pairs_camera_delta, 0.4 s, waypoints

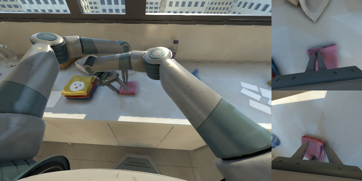R -98 -2 657, 50 51 70, -86 28 42, 69. L -81 -66 725, -1 77 64, 100 6 -6, 9. Base. Head 6 48. Camera 520, 0 -67 -74

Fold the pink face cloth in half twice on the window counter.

R: position x=+0 y=+0 z=+0 | L: position x=-6 y=+0 z=+1 rotation rx=-0.1 ry=+0.0 rz=+0.0 grip=+13 | base forward=+0 left=+0 turn_left=+0.0
